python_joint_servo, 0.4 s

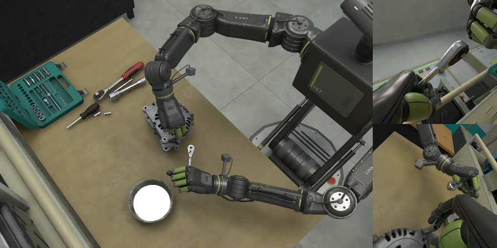R joints 87 56 -78 81 113 -75 -51, 526 -273 901, 1 -2 -100, 29 96 -1, 19, tips 15 30 124, 24 64 125, 6 64 125, -10 41 60, -22 40 54. L joints 70 7 -91 64 104 34 -36, 665 -146 913, 74 -58 -34, -21 28 -94, 0, tips 26 -67 106, 21 -44 62, 5 -40 64, -10 -36 59, -18 -33 50. Torso joints 300. Camera 855 181 1968, -30 -37 -88, -76 65 -1
right.servo_j([1.520, 0.977, -1.354, 1.408, 1.980, -1.310, -0.882])
right.gripper.move(0.019)
right.move_thumb(0.015, 0.030, 0.124)
right.move_index(0.024, 0.064, 0.125)
right.move_middle(0.006, 0.064, 0.125)
right.move_ring(-0.010, 0.041, 0.060)
right.move_little(-0.022, 0.040, 0.054)
left.servo_j([1.228, 0.131, -1.595, 1.111, 1.817, 0.587, -0.623])
left.gripper.move(0.000)
left.move_thumb(0.026, -0.067, 0.106)
left.move_index(0.021, -0.044, 0.062)
left.move_middle(0.005, -0.040, 0.064)
left.move_ring(-0.010, -0.036, 0.059)
left.move_little(-0.018, -0.033, 0.050)
torso.move(0.300)

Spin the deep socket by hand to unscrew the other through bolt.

right.servo_j([1.601, 1.123, -1.479, 1.787, 1.496, -1.038, 0.165])
right.move_thumb(0.016, 0.029, 0.124)
right.move_index(0.024, 0.065, 0.125)
right.move_middle(0.006, 0.065, 0.125)
right.move_ring(-0.010, 0.041, 0.065)
right.move_little(-0.022, 0.040, 0.058)
left.servo_j([1.229, 0.131, -1.594, 1.110, 1.821, 0.583, -0.624])
left.move_thumb(0.027, -0.084, 0.091)
left.move_index(0.020, -0.040, 0.061)
left.move_middle(0.005, -0.040, 0.063)
left.move_ring(-0.012, -0.038, 0.057)
left.move_little(-0.016, -0.036, 0.049)
